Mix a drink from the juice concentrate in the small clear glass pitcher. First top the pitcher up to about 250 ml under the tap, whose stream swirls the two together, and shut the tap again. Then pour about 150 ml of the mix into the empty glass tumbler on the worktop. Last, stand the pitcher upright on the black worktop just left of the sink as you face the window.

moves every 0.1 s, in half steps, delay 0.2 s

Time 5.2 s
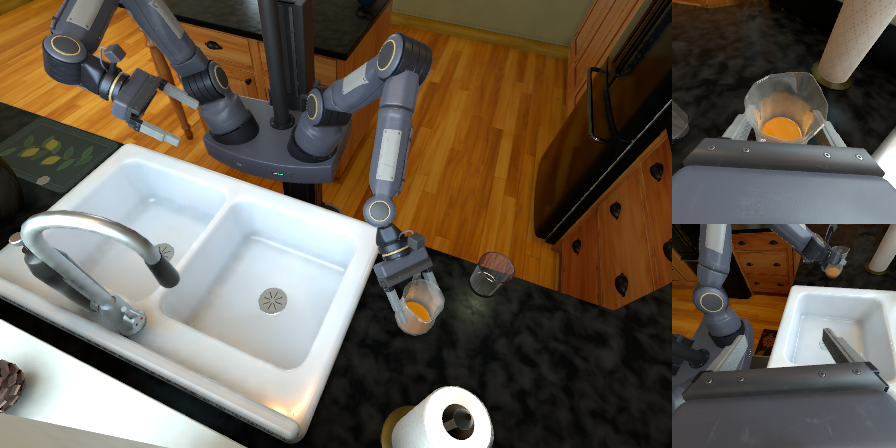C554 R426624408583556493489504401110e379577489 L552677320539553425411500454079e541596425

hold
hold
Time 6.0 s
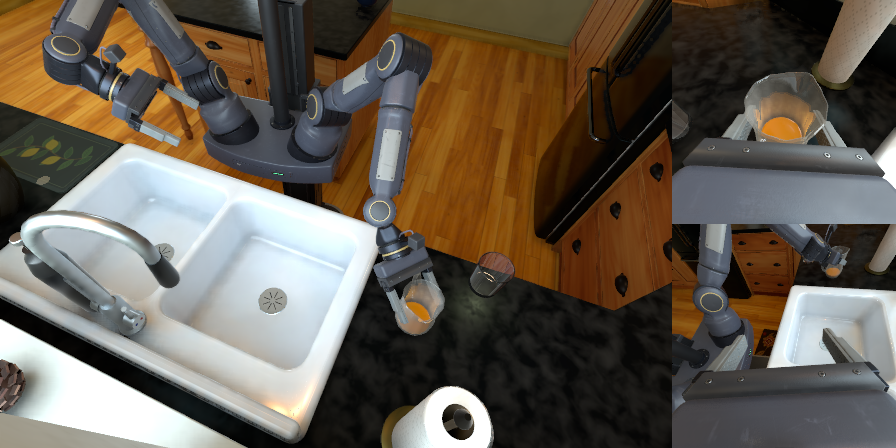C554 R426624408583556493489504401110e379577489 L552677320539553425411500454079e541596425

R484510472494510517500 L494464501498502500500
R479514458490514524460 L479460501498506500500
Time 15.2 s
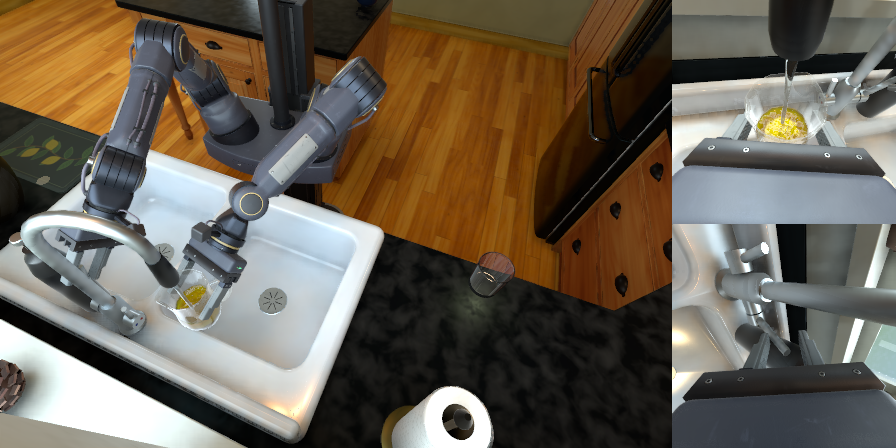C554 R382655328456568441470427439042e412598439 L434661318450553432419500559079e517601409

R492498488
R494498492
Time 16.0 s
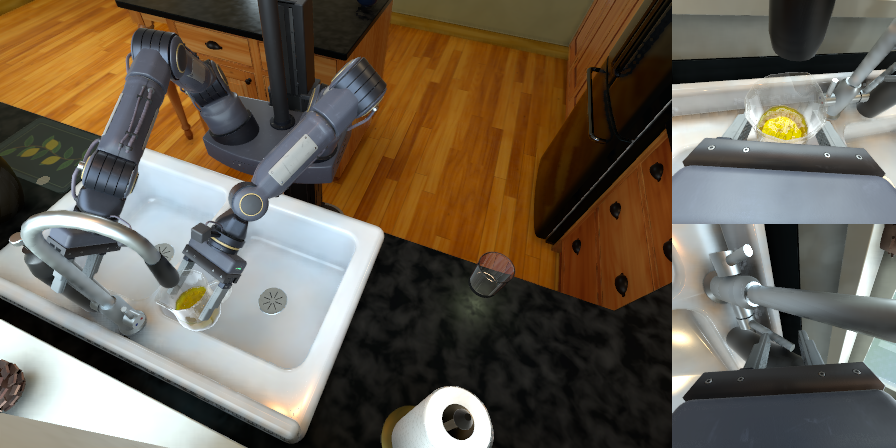C554 R381654325456568441470427439041e411600437 L434661318450553432419500559079e517601408

R517508543
R515510540500502500500
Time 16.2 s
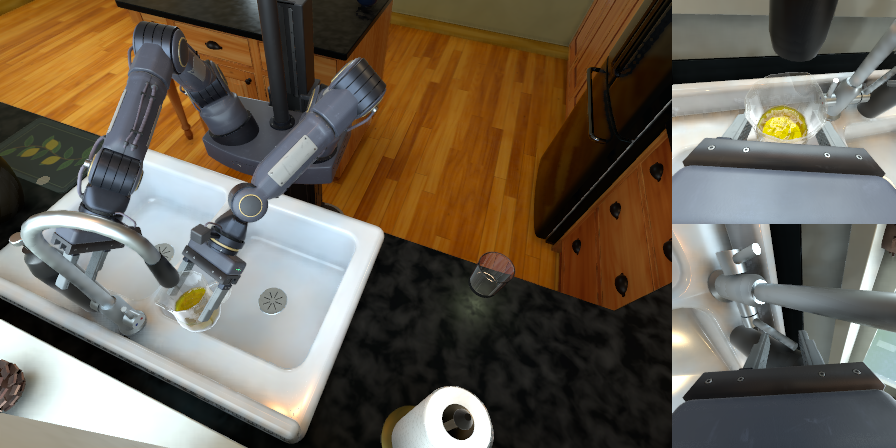C554 R382655328456567440470426439042e413597440 L434662317450553432419500559079e517601408

R513510534
R509510525
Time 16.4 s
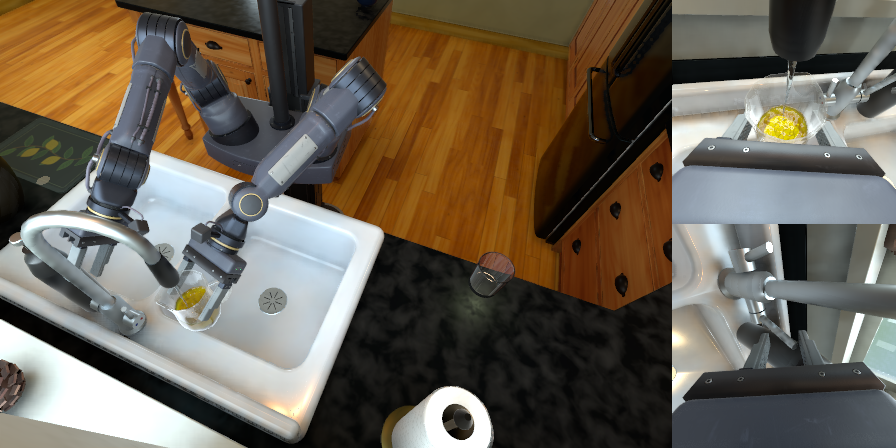C554 R383655331456567440470426440042e415594443 L434661318450553432419500559079e517601409

R500504508
R494500492
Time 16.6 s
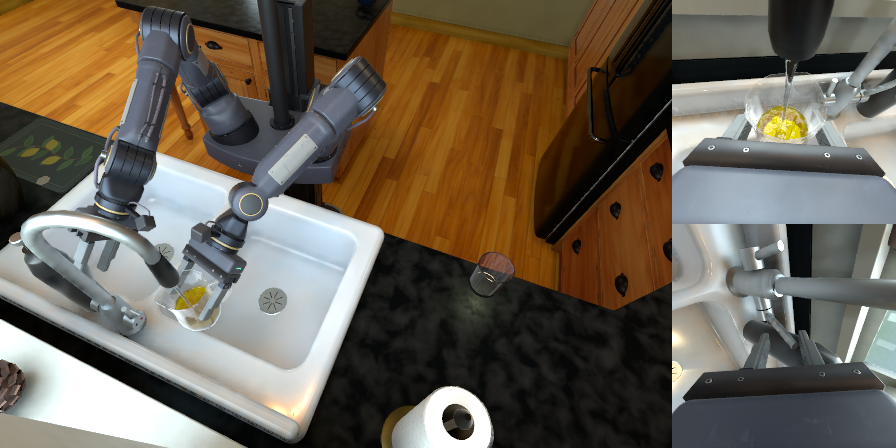C554 R385656334456566440470426440042e416593445 L434661318450553432419500559079e517601409

R487496476e479518475
R486492470
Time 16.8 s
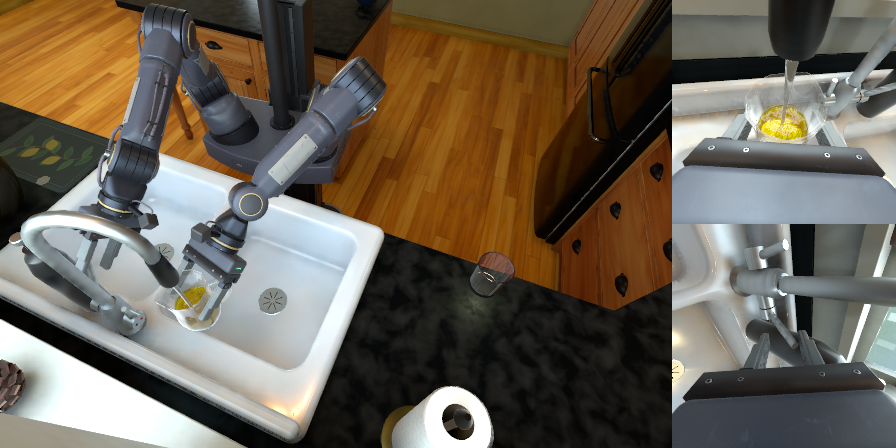C554 R385657335456566440470426440041e417593445 L434661318450553432419500559079e517601409

R486490472
R489488477
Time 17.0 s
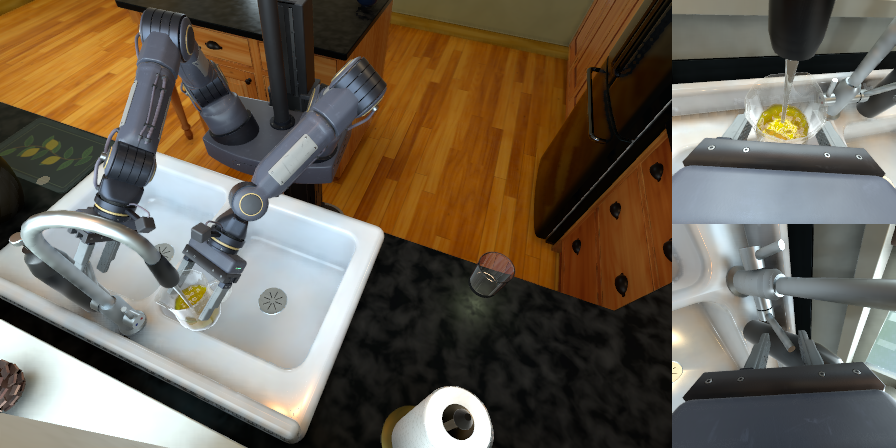C554 R384657333456567440470426440041e415594443 L434661318450553432419500559079e517601409

R488488473
R488490473
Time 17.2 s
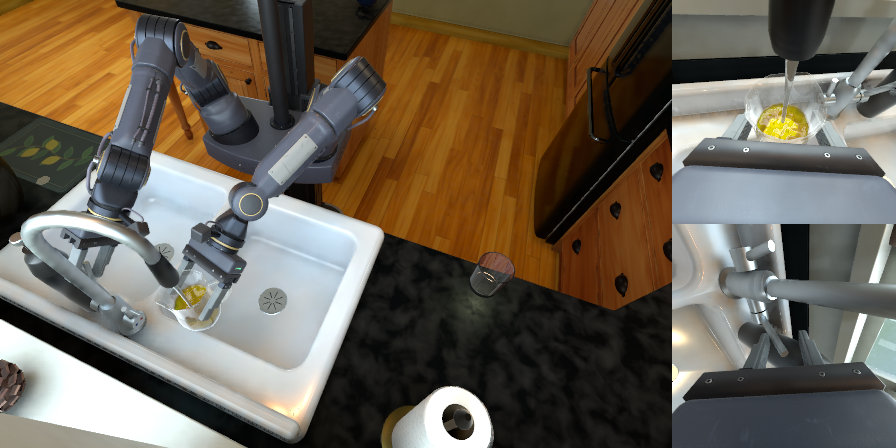C554 R383656330456568441470427439042e413596441 L434661318450553432419500559079e517601409

R490494479
R493496486
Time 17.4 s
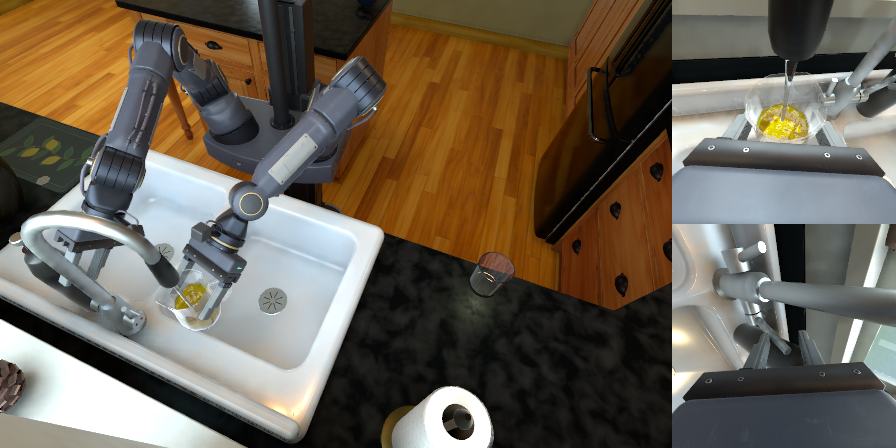C554 R382655328456568441469427439042e412598439 L434661318450553432419500559079e517601408

R494498490
hold
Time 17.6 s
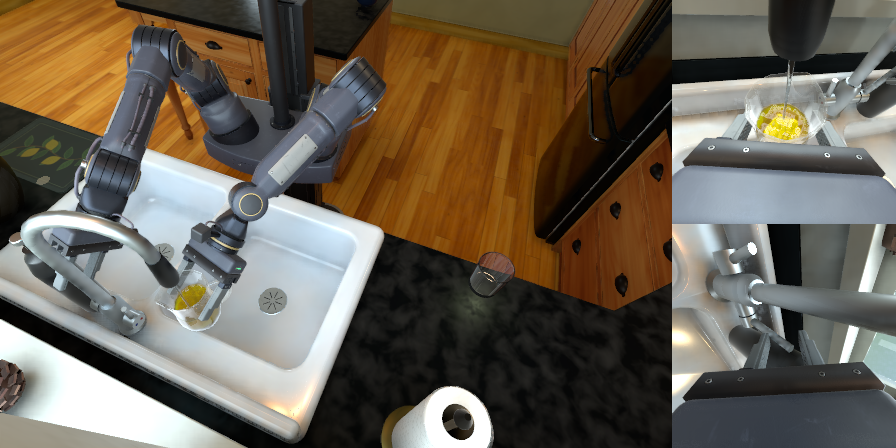C554 R381654326456568441469427439041e411599437 L434661318450553432419500559079e517601408

hold
hold
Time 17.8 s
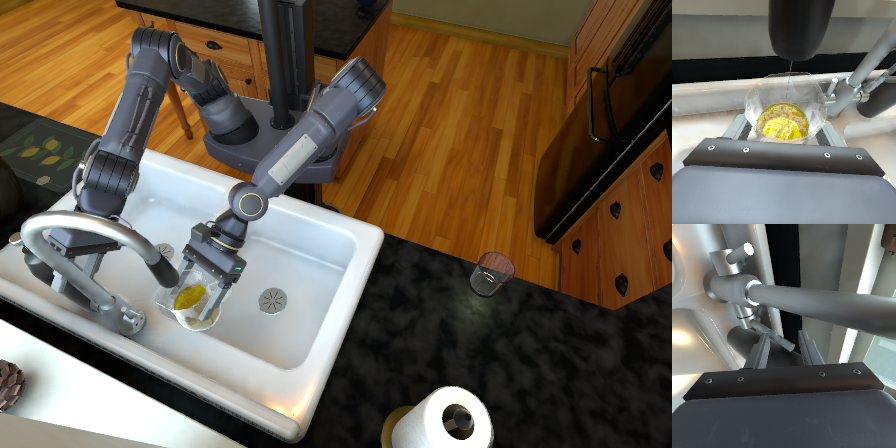C554 R380654325456568441469427439041e411600437 L434661318450553432419500559079e517601408

hold
R497498495 L507496506
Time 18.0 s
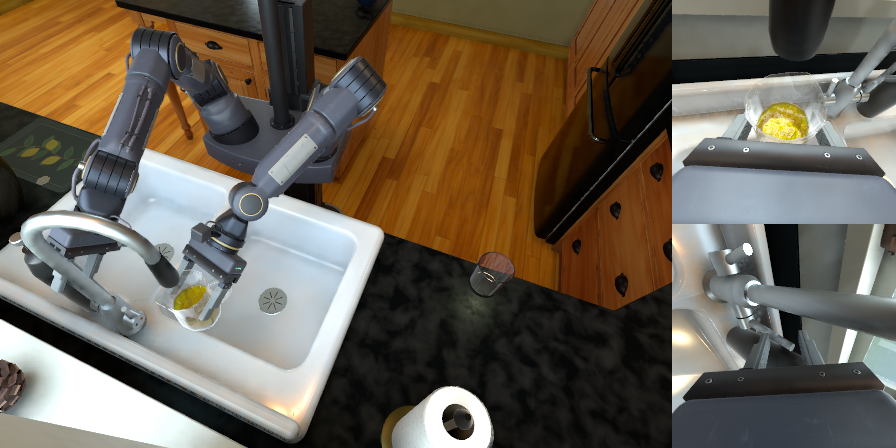C554 R380654325456568441469427439041e411600437 L434661318450553432419500559079e517601408

R495498493498500502505 L516496510500498500500
R497498495 L534496514
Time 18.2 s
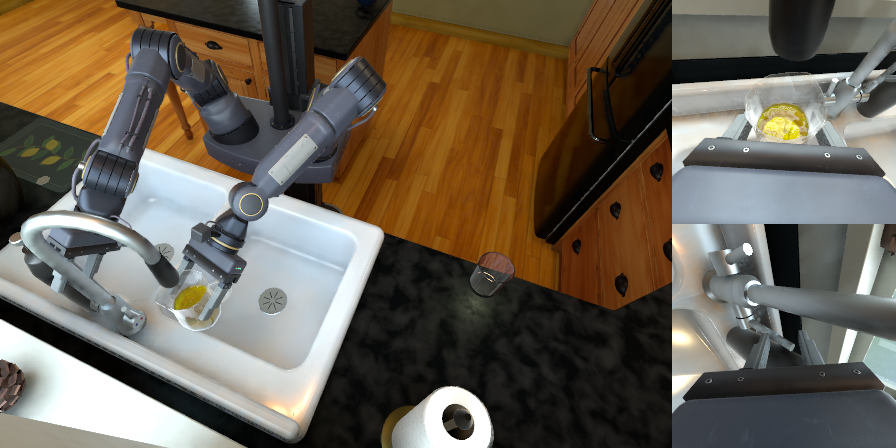C554 R380654325456568441469427439041e411600437 L434661318450553432419500559079e517601408

R497500495496498501510 L547496517498498500500
R498500498 L563496522498496500500
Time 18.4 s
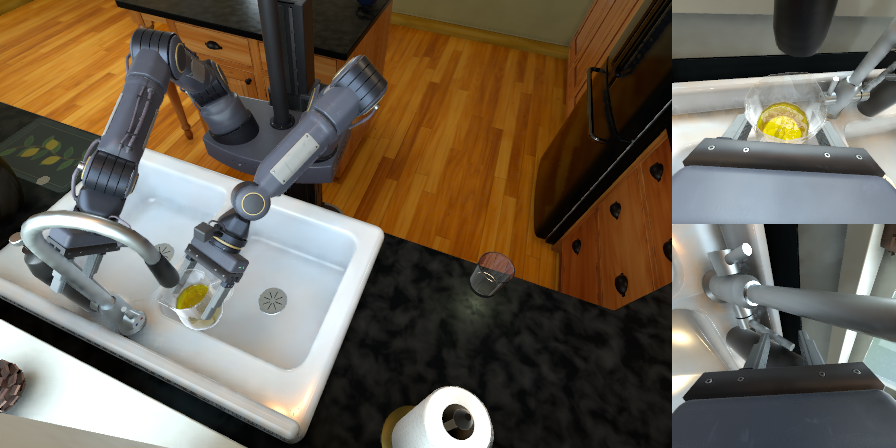C554 R380654325456568442469427439042e411601436 L436662319450553432419500559079e517600409

R499502504498500500503 L578496528500494500500
R502496509 L591496533500494500500
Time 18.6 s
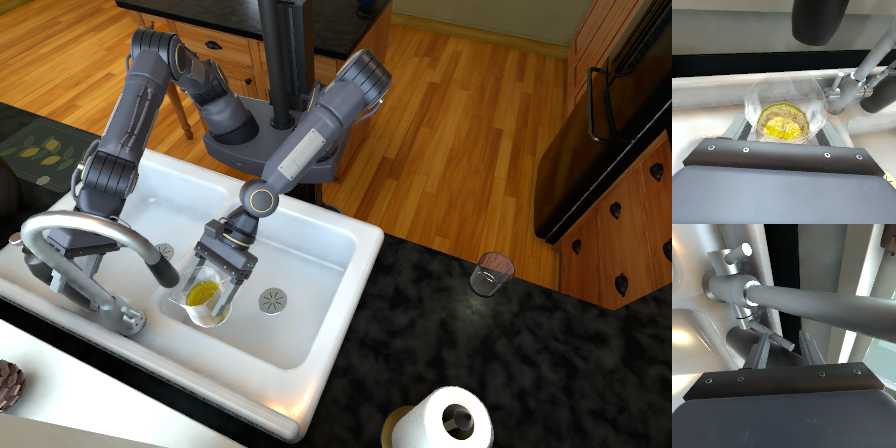C554 R380654324456568441470427439050e411601436 L441661320451553431419500558079e520598412

R506492512 L599498535500494500500
R508488518 L604498538498494500500
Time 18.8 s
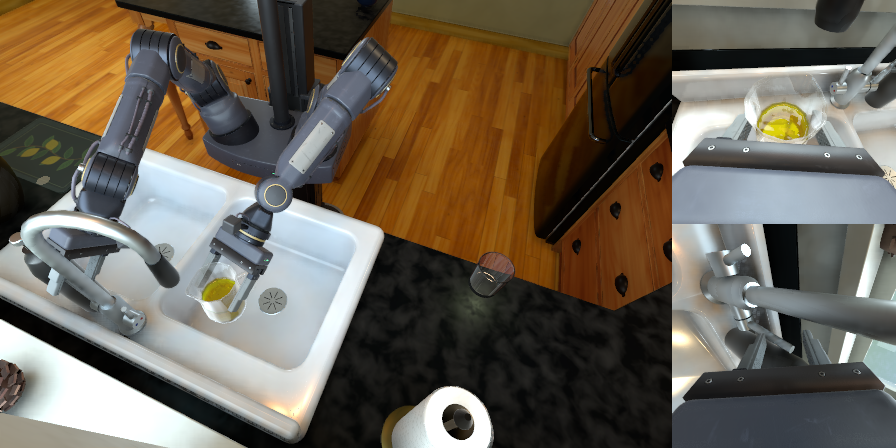C554 R380655324456567441470427439053e411600436 L449661322452553430417500556079e523594417

R510484521 L602500538498494500500
R515478526 L601500535500494500500
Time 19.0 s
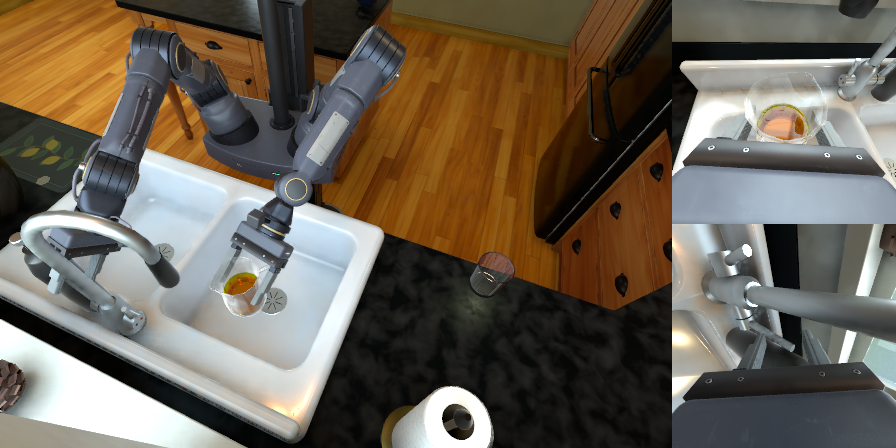C554 R381654325456567441470427439053e411600437 L460661326454553429416500555079e528591423

R519472533 L601500535500494500500
R523464542 L603498536500494500500
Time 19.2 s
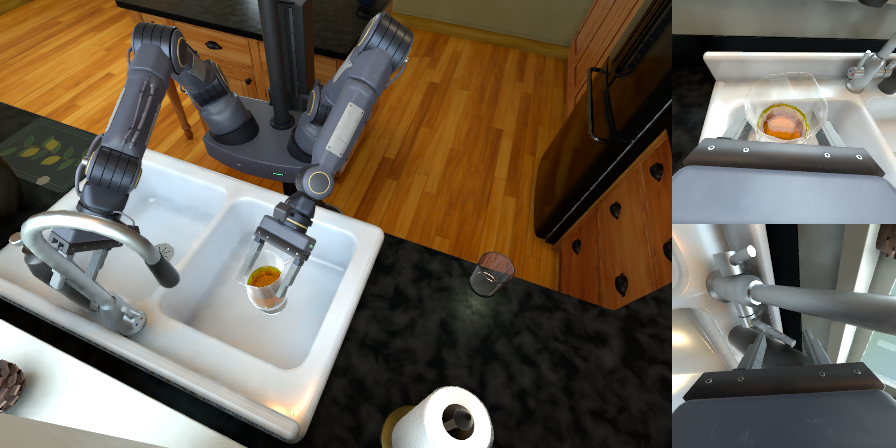C554 R382653327456567440470426439053e412598439 L471662330455553428415500553079e531588430

R526460547 L603498536500494500500
R529462554 L599498535500494500500
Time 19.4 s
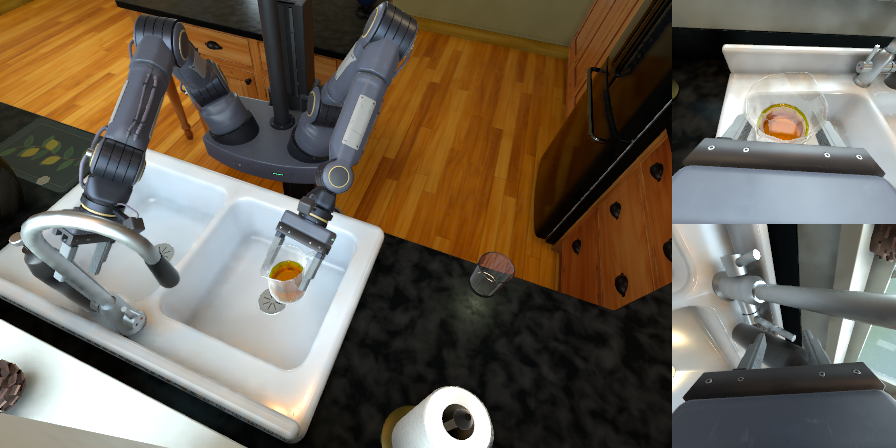C554 R384650330456567440470426439053e413595442 L482662333456553427414500551079e533586436

R525466561 L599498533500494500500
R525468571 L601498533498494500500
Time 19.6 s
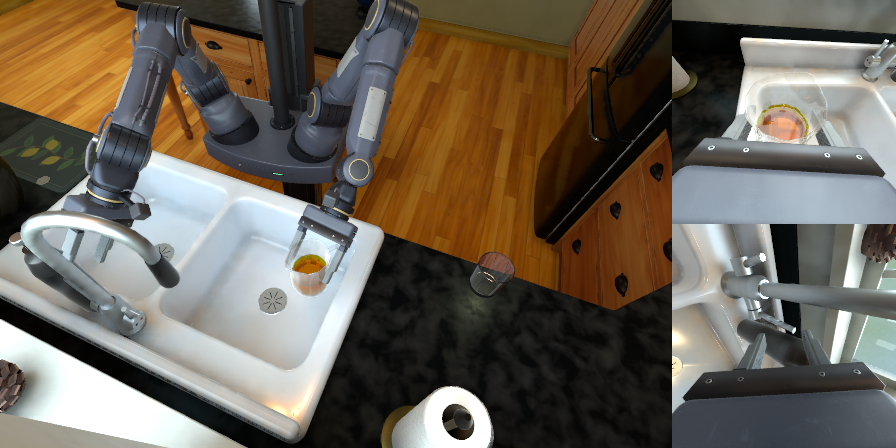C554 R387646335456567440470426440053e415591447 L494662337458553426413499549079e534584441

R522472575 L603498536498494500500
R518478576 L601498535500494498500
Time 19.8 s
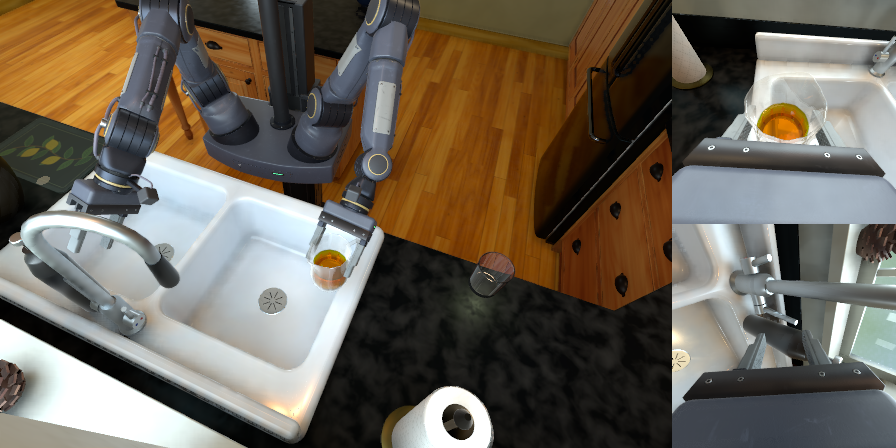C554 R390642341456567440470426440053e416586453 L504662340459553426412499547079e535582446

R513482577 L601498533500492498500
R511486568e489476557 L599496533498492500500
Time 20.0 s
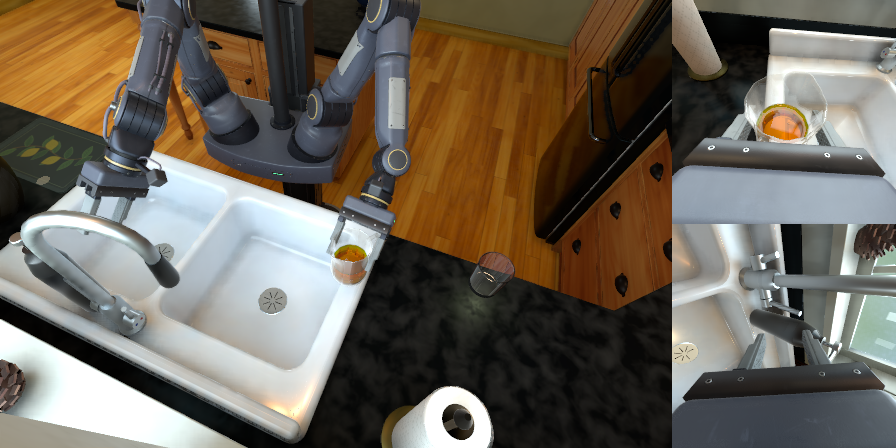C554 R393639349456567440470426440053e417582461 L516663344461553425411499546079e535581449

R508490555e488482544 L601496535498494500500
R506492538e493490529 L601498535500494500500
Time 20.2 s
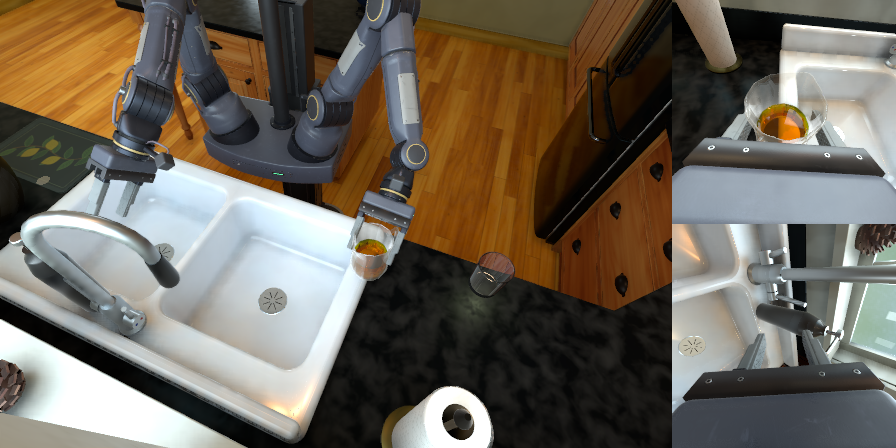C554 R395637357456567440470426440053e416578468 L527663348463553424410500543079e535581451

R503494523e496494518 L599498533500494500500
R501496513 L603498534500494500500
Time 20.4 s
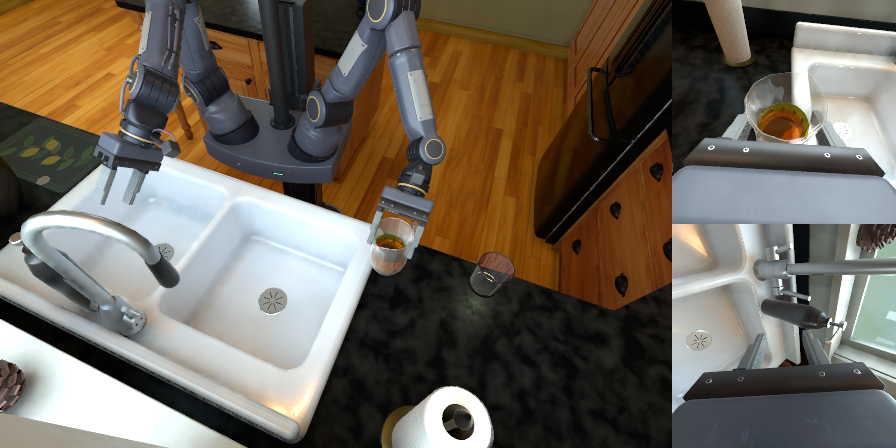C554 R396636363456567440470426440053e415576474 L538663351465553423409500541079e536581452

L603498536498494500500
L601498535498494500500
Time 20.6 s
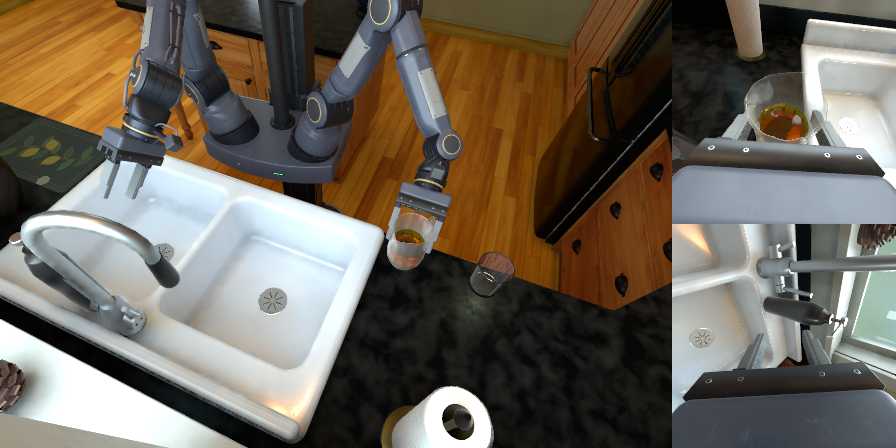C554 R396635365456567440470426440053e414576476 L549663355466553422408499539079e537581452

L601496535500494500500
L599496535500494500500
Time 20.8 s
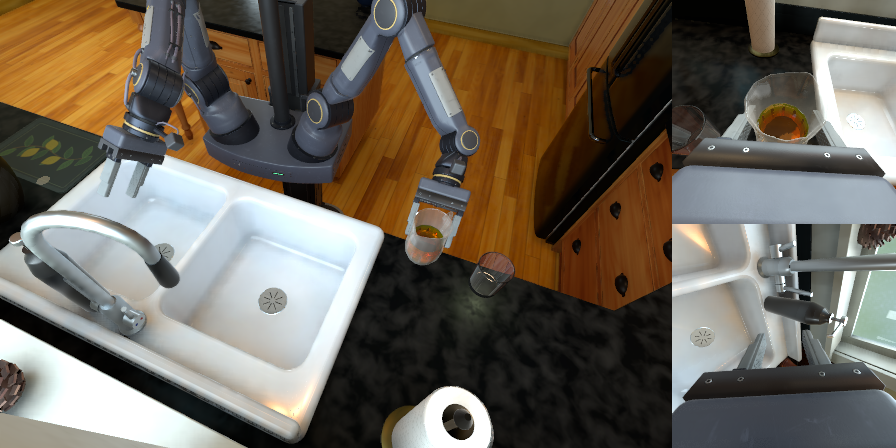C554 R397635366456567440470426439053e414575476 L560663358468553421407499537079e539582451

L601498535498492498500
L601498535498492498500
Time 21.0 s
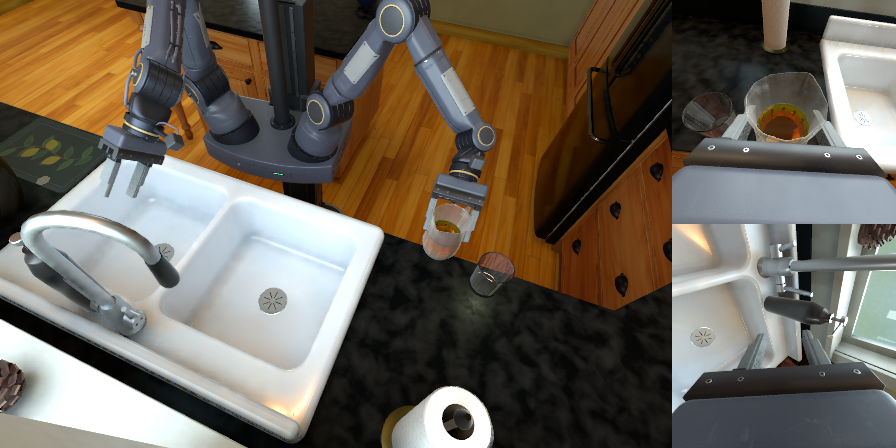C554 R397635366456567440470426439053e414575476 L571664362469553421407499536079e542584449

L599496535500494500500
L597496532500492500500
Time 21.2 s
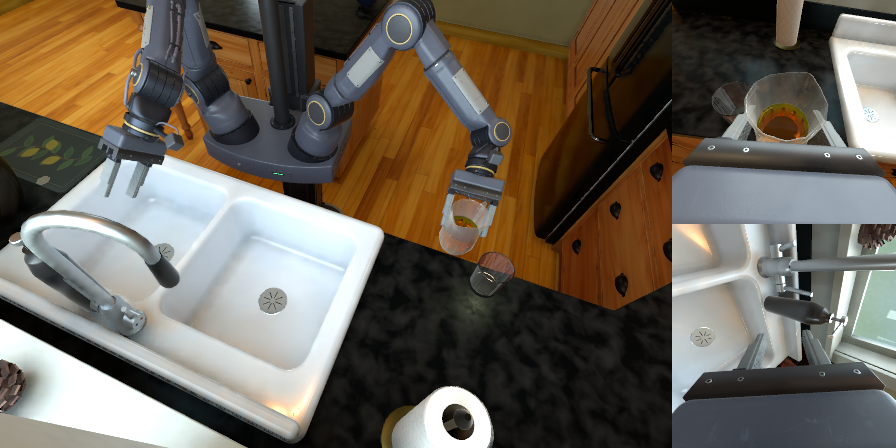C554 R397635366456567440470426439053e414575476 L582664365472553420406500533079e545587447

L588498528501490496500
L567498521506488493500
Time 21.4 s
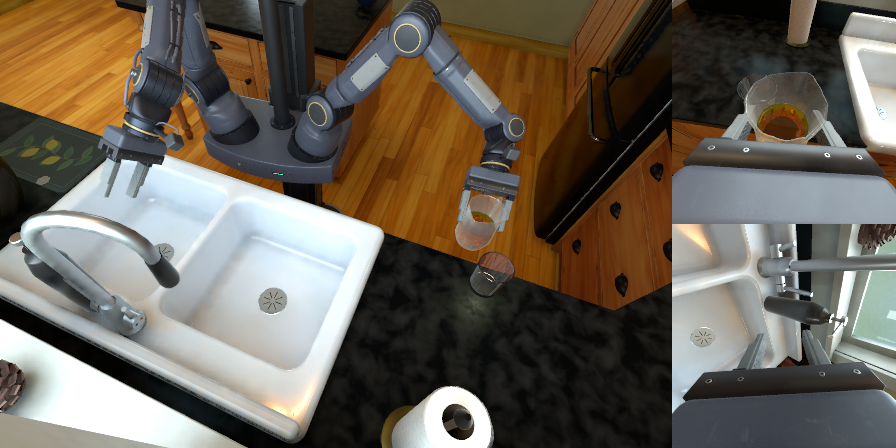C554 R397635366456567440470426439053e414575476 L593664369473553420405500531079e549590445

L552496516508486492500
L531496507510484490500
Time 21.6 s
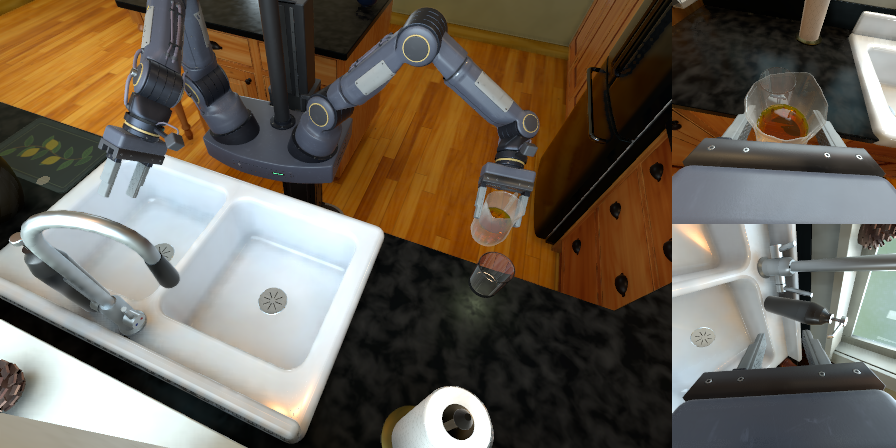C554 R397635366456567440470426439053e414575476 L603664372477554419404500528079e553593444

L516496500515480487500
L501496494520478486500
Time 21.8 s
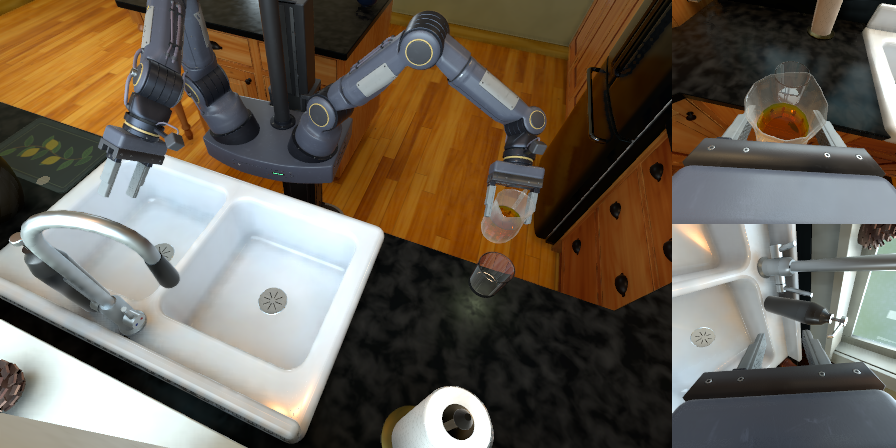C554 R397635366456567440470426439053e414575476 L609665373482557420403502523079e554594444

L490496491520478484500
L486498491522478485500
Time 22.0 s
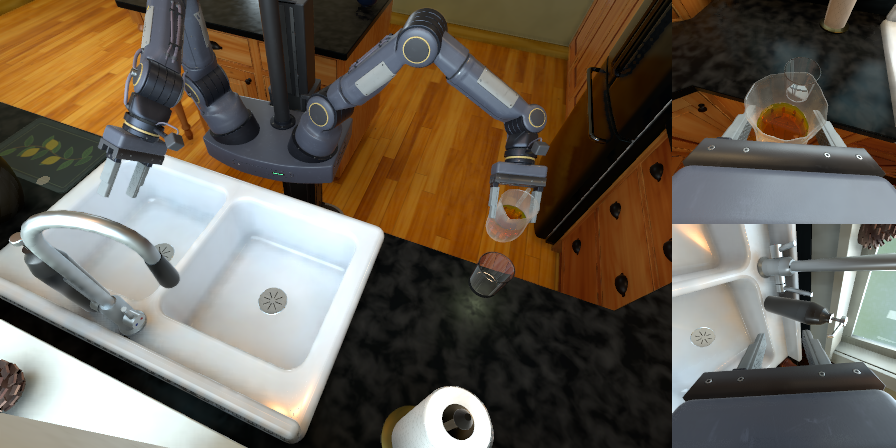C554 R397635366456567440470426439053e414575476 L612665373491563423401506516079e551592444

L486498491522478486500
L486496489522480486500
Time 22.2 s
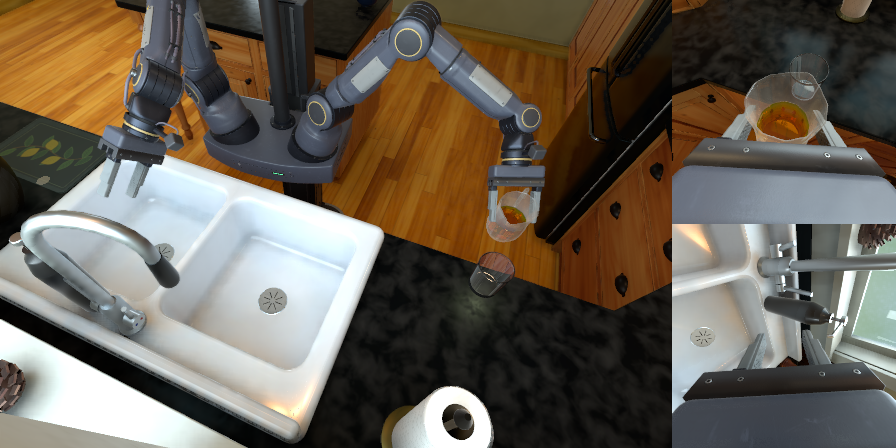C554 R396635366456567440470426439053e414575476 L611665372501569428401510508079e547589444

L486496489524482487500
L486498489523484489500
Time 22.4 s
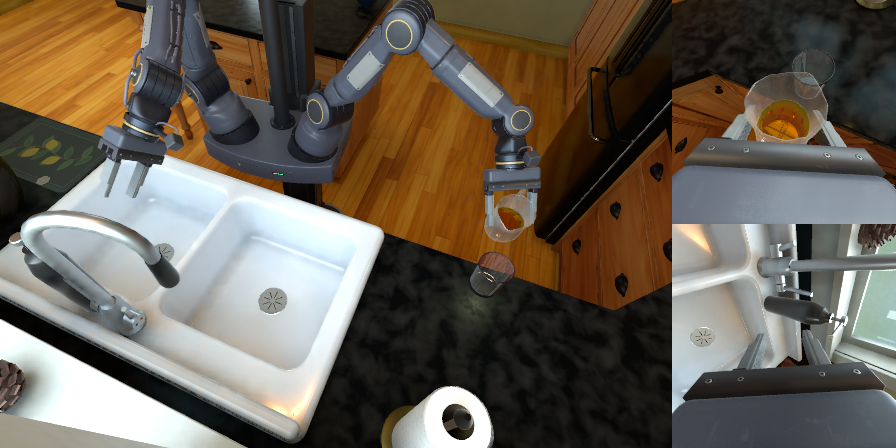C554 R396635366456567440470426439053e414575476 L610666370511575434401515501079e543586445

L488498489521486488500
L488498489521488490500
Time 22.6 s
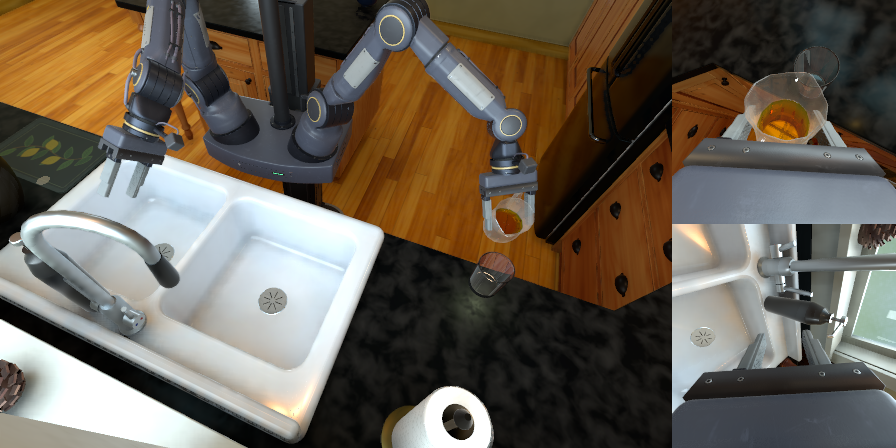C554 R397635366456567440470426439053e414575476 L608666369519580443402520496079e539585444

L490498491520490492500
L495496497512494494500
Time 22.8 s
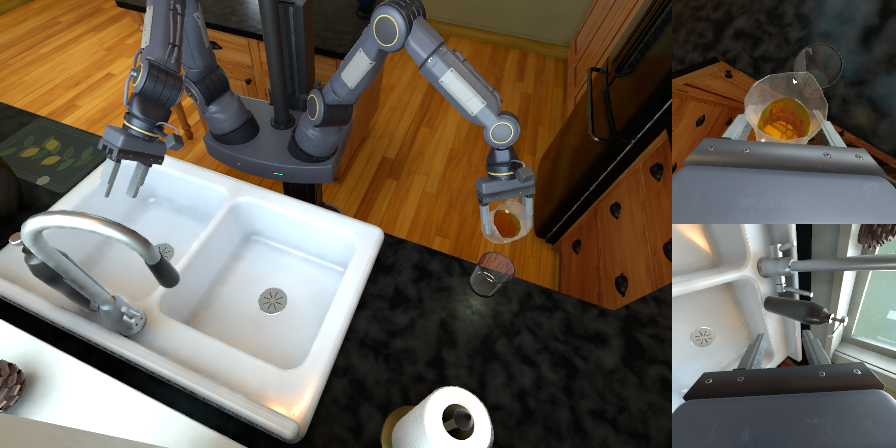C554 R397635366456567440470426439053e414575476 L607666367525583450403525493079e537584442

hold
hold
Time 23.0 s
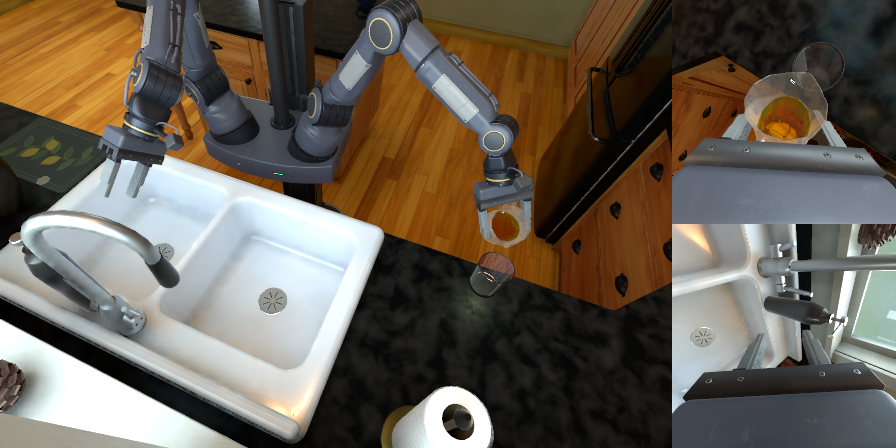C554 R397635366456567440470426439053e414575476 L606667366529586458404528491079e535585439

hold
hold
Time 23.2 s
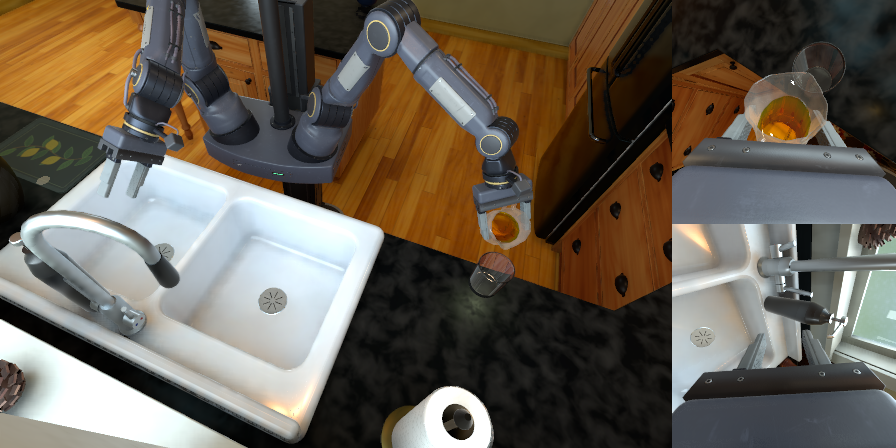C554 R397635366456567440470426439053e414575476 L606667365531586459405529490079e534585438

hold
R497500503 L497494503
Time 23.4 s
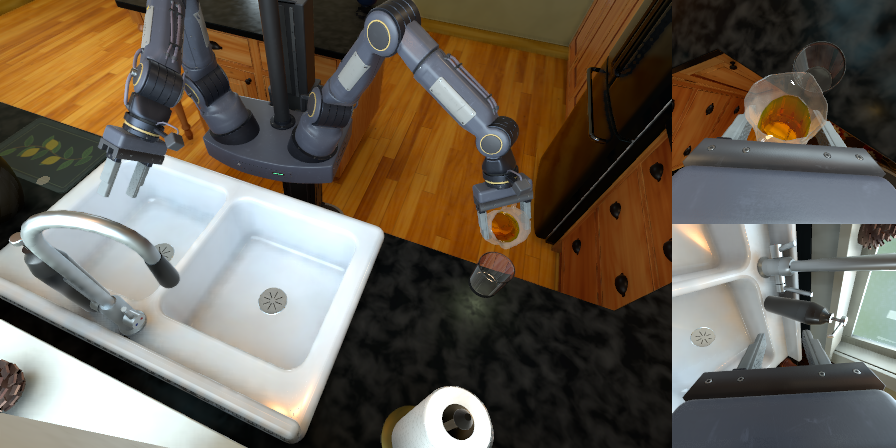C554 R397635366456567440470426439053e414575476 L606667366531586459405529490079e534585438

hold
L497494505
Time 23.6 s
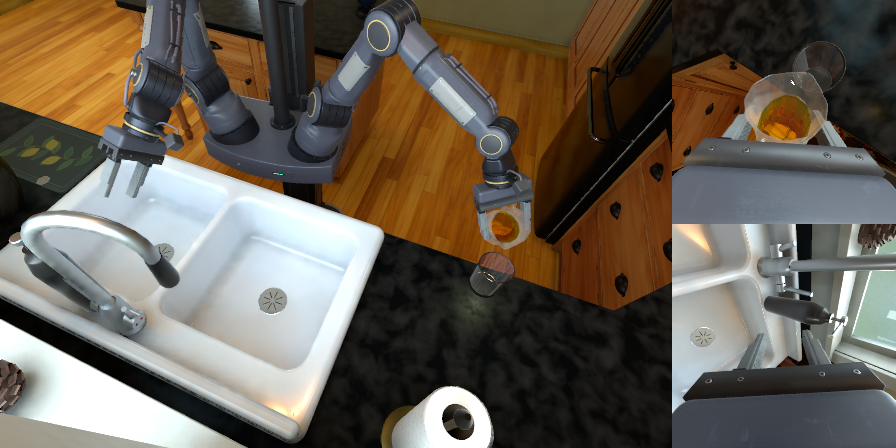C554 R397635366456567440470426439053e414575476 L606667365531586459405529490079e534585438

R497498503
hold
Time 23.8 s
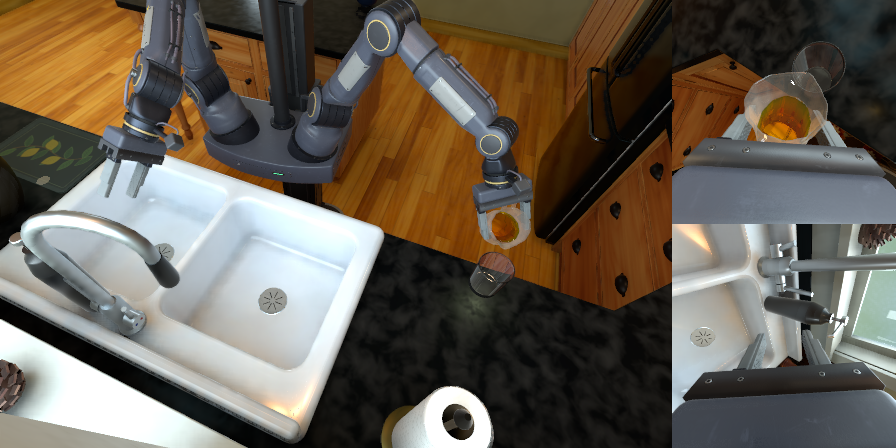C554 R396636366456567440470426439053e414575476 L606667365531586459405529490079e534585438

hold
hold
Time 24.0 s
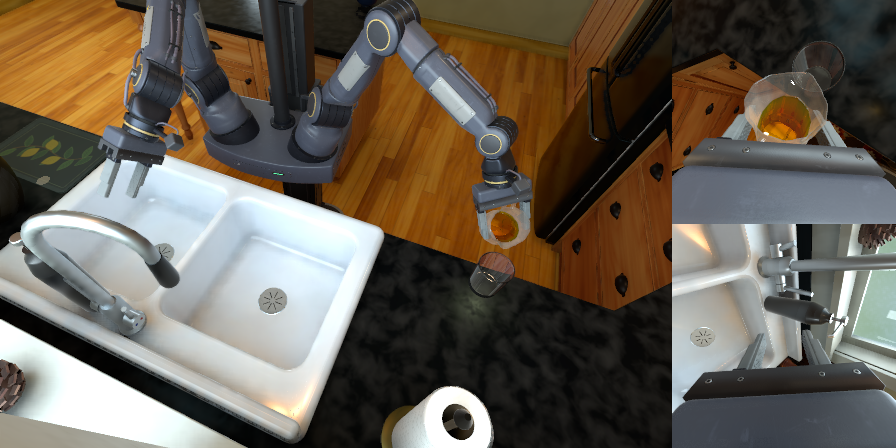C554 R396636366456567440470426439053e414575476 L606667366531586459405529490079e534585438

hold
L496496499507498497500
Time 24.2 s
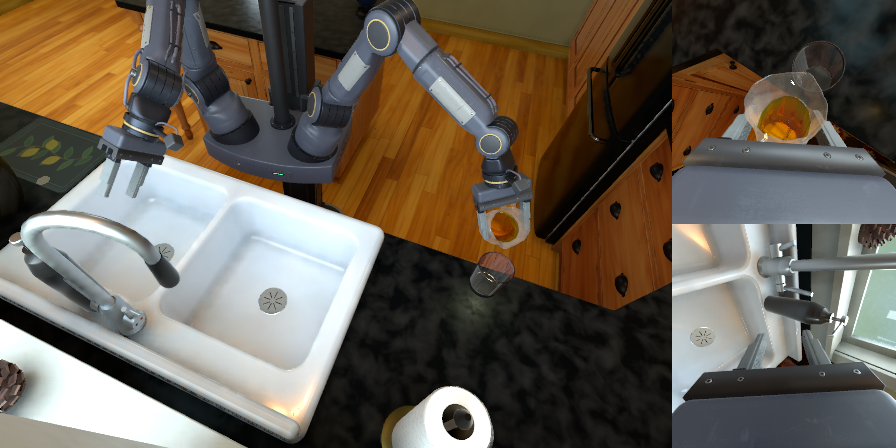C554 R396636366456567440470426439053e414575476 L606667366531586459405529490079e534585438

L495496497511496496500
L493496496509496496500
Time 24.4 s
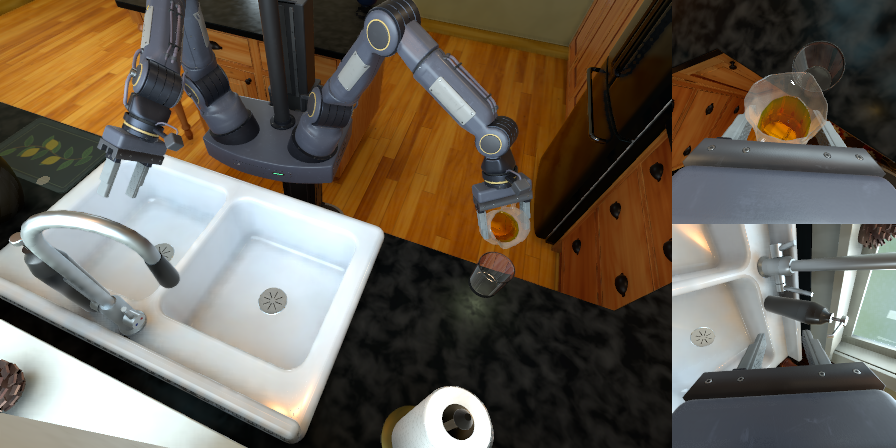C554 R396636366456567440470426439053e414575476 L606667366531586459405529490079e534585438

L496494501505496497500
L497494503502498498500
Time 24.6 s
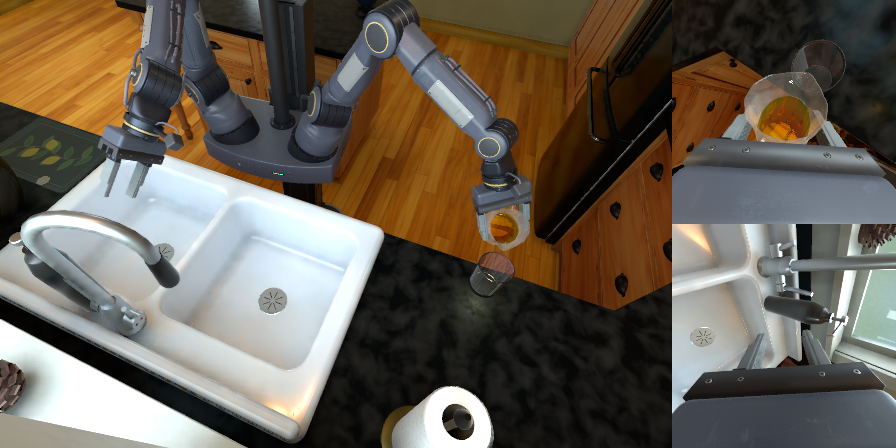C554 R396635366456567440470426439053e414575476 L605667365532587463405531490079e533585436

L499494504
hold
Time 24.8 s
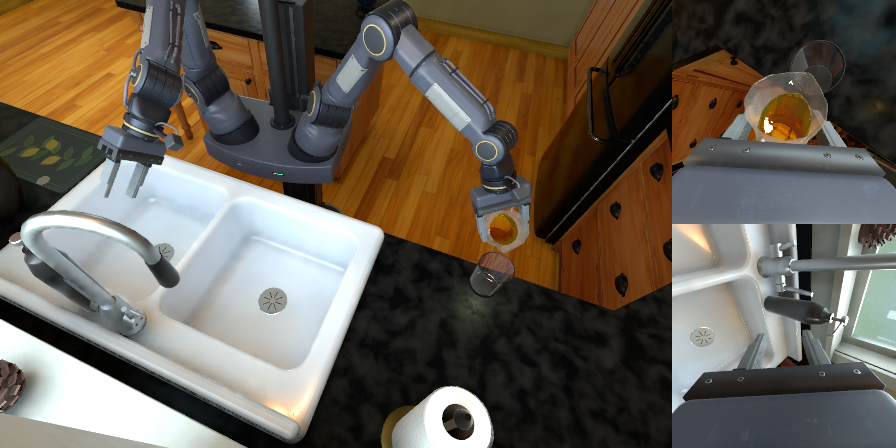C554 R396636366456567440470426439053e414575476 L605667364533588465406532490079e532585435

hold
hold
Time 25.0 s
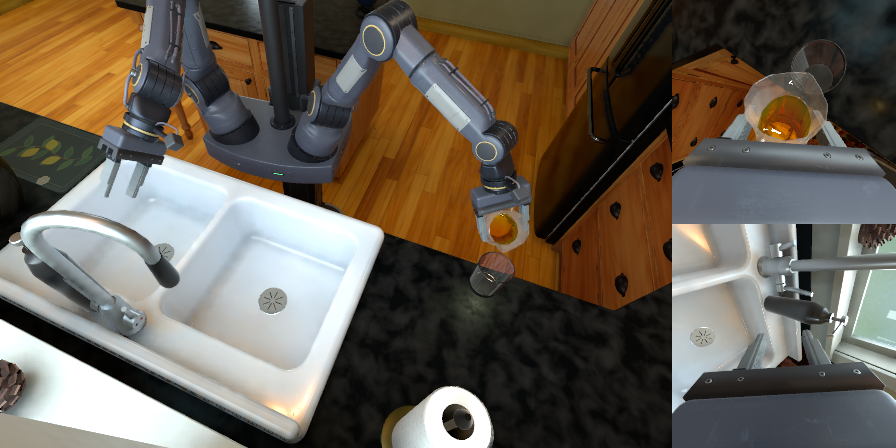C554 R396635366456567440470426439053e414575476 L605667365534588466406532490079e532585435

hold
hold
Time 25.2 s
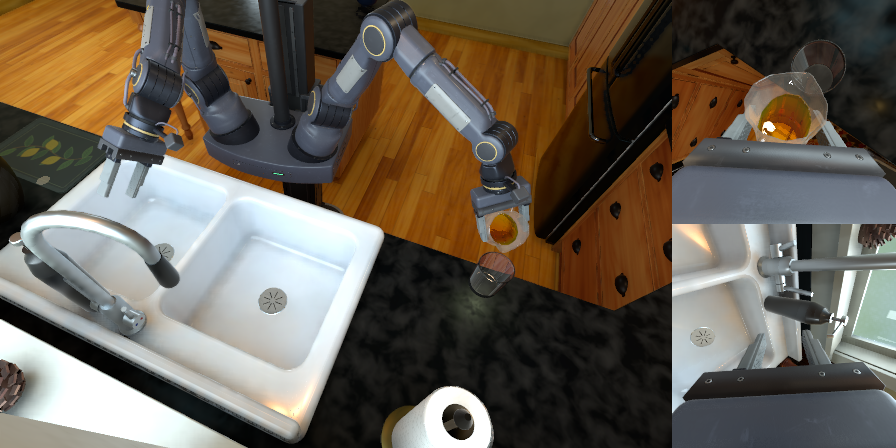C554 R396636366456567440470426439053e414575476 L605667365534588466406532490079e532586435

hold
hold
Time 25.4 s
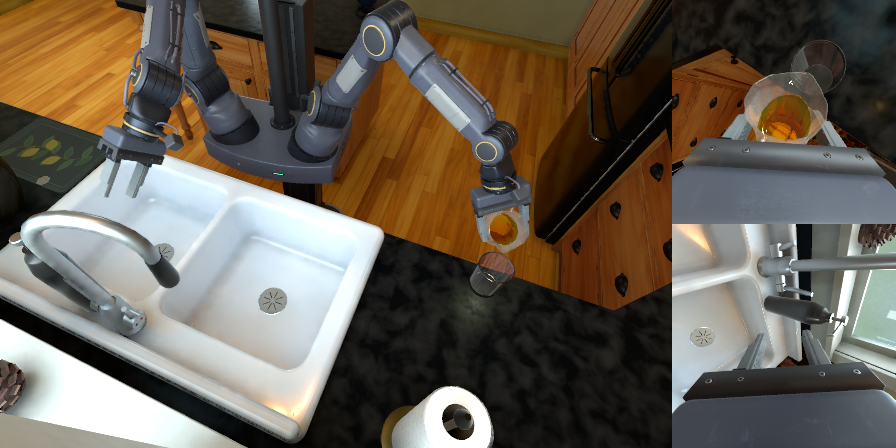C554 R396636366456567440470426439053e414575476 L605667365534588466406532490079e532586435

hold
hold
